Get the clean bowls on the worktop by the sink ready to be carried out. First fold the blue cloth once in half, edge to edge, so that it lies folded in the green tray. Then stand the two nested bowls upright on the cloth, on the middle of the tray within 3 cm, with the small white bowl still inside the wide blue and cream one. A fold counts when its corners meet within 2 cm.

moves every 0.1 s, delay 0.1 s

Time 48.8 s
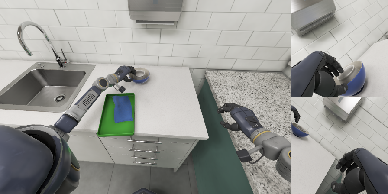C546 R577604325490581558486442580031t515524625i521570625m504570625r488571622l472573609e626553211 L476617410538575554457567439025t515474625i521433625m504433625r488433622l472431610e411605298

L501507500
L502516501e508506500
L503521503
L504523504
L504521504
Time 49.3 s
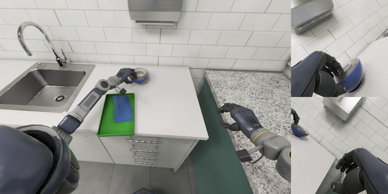C546 R577604325490581558486441580031t515524625i521570625m504570625r488571622l472573609e626553211 L477623412538575554457566439025t515474625i521433625m504433625r488433622l472431610e414608298

L504517504
L503512503
L502508502
hold
L500500500
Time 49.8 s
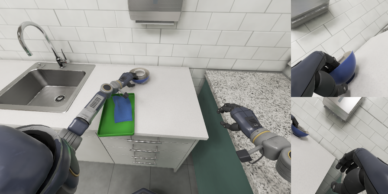C546 R577604325490581558486442580031t515524625i521570625m504570625r488571622l472573609e626554211 L479632414538575554457566439025t515474625i521433625m504434625r488433622l472431610e421612298

hold
Lt500494500i500504500m500504500r500505500l500501500
hold
Lt500494500i500504500m500505500r500505500
Lt500495500i500504500m500505500r500505500
